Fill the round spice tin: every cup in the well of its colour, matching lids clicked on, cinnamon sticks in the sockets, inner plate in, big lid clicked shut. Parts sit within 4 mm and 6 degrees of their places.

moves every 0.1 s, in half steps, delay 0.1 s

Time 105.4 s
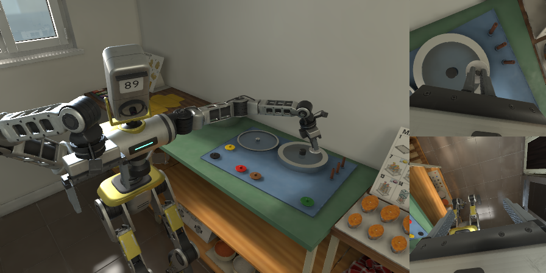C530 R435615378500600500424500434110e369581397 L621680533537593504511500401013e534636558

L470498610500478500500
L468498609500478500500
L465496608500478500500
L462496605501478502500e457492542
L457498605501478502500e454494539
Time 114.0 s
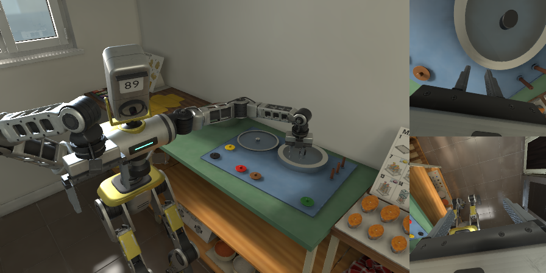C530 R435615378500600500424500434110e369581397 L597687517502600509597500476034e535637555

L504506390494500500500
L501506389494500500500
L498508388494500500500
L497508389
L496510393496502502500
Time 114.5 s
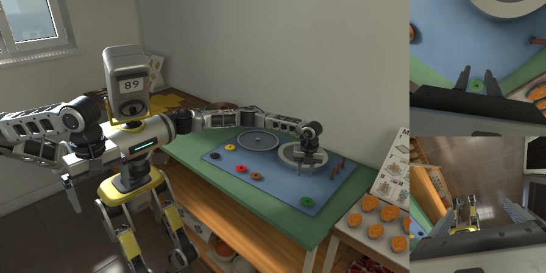C530 R435615378500600500424500434110e369581397 L597688487501600503597500476034e542640535

L494514403494502502500
L494520429496500500500
L497522456
L499520481
L500512494
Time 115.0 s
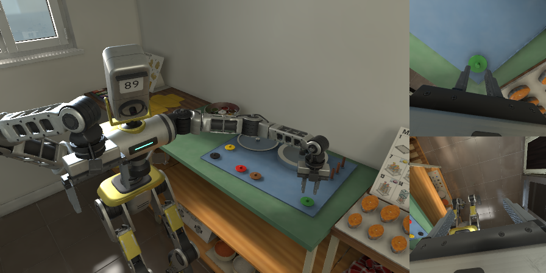C530 R435615378500600500424500434110e369581397 L596692468500600501597500476034e544642517

hold
L500502500
hold
hold
L501510502498500501500
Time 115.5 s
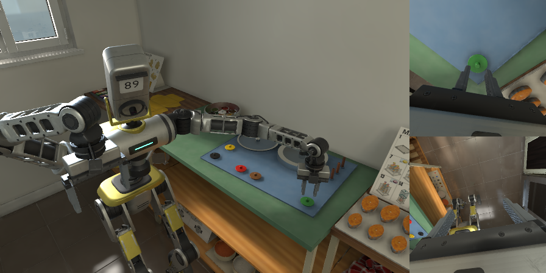C530 R435615378500600500424500434110e369581397 L596694467500600500597500476034e544642517

L499522503
L499534503
L500536500
L500528500
L499516498
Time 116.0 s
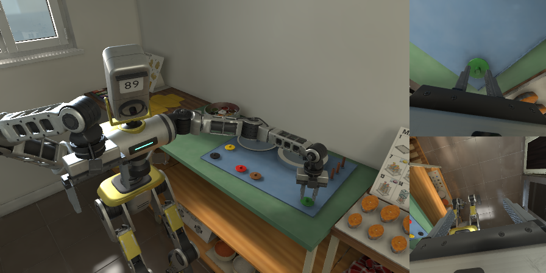C530 R435615378500600500424500434110e369581397 L596701467500600500597500476034e544645517

L500508500
hold
hold
L500500500500500500473
hold
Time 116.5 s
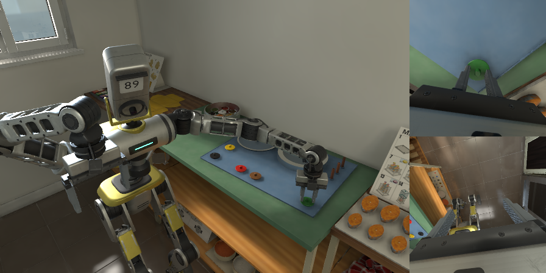C530 R435615378500600500424500434110e369581397 L596703467500600500597500476034e543646517

hold
hold
L500496500
L500482500
L499464507
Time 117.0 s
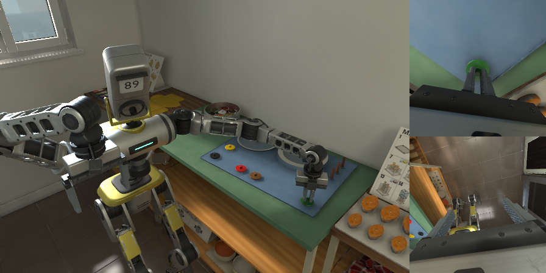C530 R435615378500600500424500434110e369581397 L596702467500600500597500476013e543646517

L492444527
L487430551
L481436578
L477454594
L474472604
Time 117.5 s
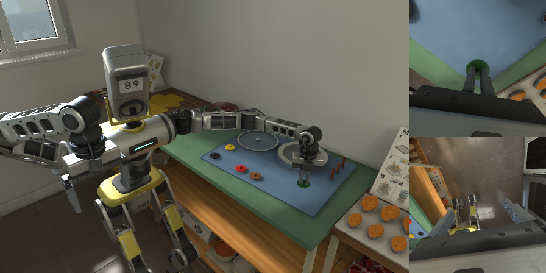C530 R435615378500600500424500434110e369581397 L592687480501600500597499476013e543641530

L473482607
L471488607
L471494607
L471496607
L472494609
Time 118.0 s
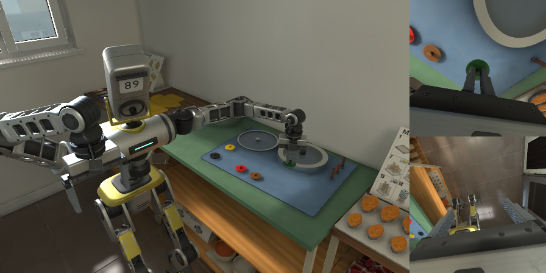C530 R435615378500600500424500434110e369581397 L585683509500600500597500476013e534637556

L474494609
L473494607e441480566
L471496607
L471494607501498502500
L472494609
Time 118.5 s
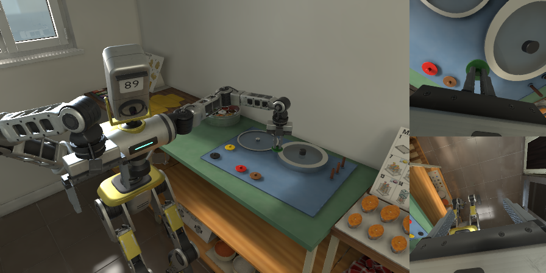C530 R435615378500600500424500434110e369581397 L577682539500600500597500476013e518631576

L474494609
L474494609e439490535
L473494607e443494529
L471496607e447496524
L472494609e452496520
